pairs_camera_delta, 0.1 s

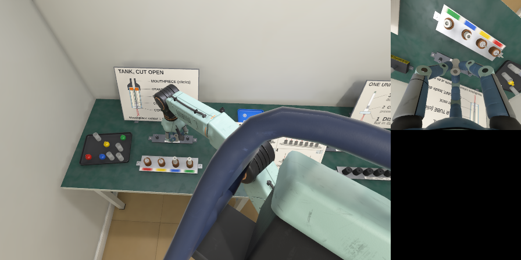R -86 26 943, 3 55 84, -100 -6 8, 14, tips 0 -16 146, 13 7 147, -12 7 146. Base. Camera 996, -2 -54 -84

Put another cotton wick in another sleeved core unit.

position x=-42 y=+29 z=-2 rotation rx=+0.2 ry=-0.4 rz=+0.3 grip=-13 thumb thumb_x=+0 thumb_y=+7 thumb_z=-3 index index_x=-5 index_y=-4 index_z=-3 middle middle_x=+5 middle_y=-5 middle_z=-3 | base forward=+0 left=+0 turn_left=+0.0
